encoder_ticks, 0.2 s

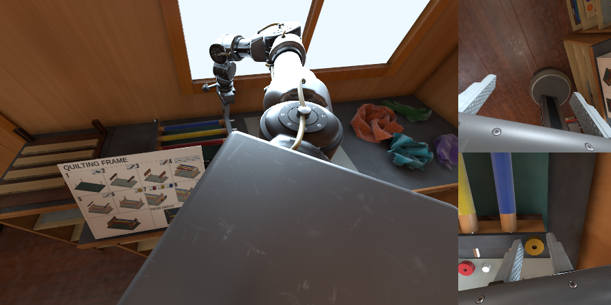R joints 85 77 -103 72 -73 4 -142, 401 -683 129, 0 0 -100, 74 -67 0, 35. L joints 135 33 -130 93 -76 36 142, 539 333 418, 0 0 -100, 0 -100 0, 110. Torso joints 862. Base. Head -64 53. Camera 82 -67 700, 26 -55 -80, -90 -44 0
3019,2926,874,2864,1221,2098,430,35,3583,2423,568,3111,1184,2453,3660,110,862,0,0,2048,1318,2647

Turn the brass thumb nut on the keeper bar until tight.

3019,2927,874,2865,1221,2098,429,0,3583,2423,568,3112,1184,2453,3660,110,862,0,0,2048,1318,2647
